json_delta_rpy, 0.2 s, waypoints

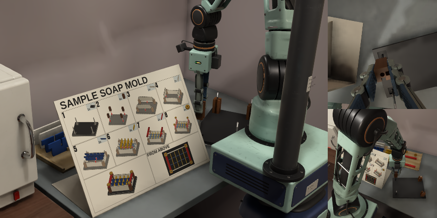R 369 -117 128, -1 0 -100, 38 -93 0, 23. Base. Camera -543 996 796, 62 -65 -43, -71 -70 3

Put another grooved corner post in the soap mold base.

{"arm": {"position": {"x": 0.0, "y": 0.0, "z": -6.0}, "rotation": {"roll": -0.1, "pitch": 0.0, "yaw": -0.1}, "grip": 0.09}, "base": {"forward": -0.8, "left": 0.8, "turn_left": 0.0}}
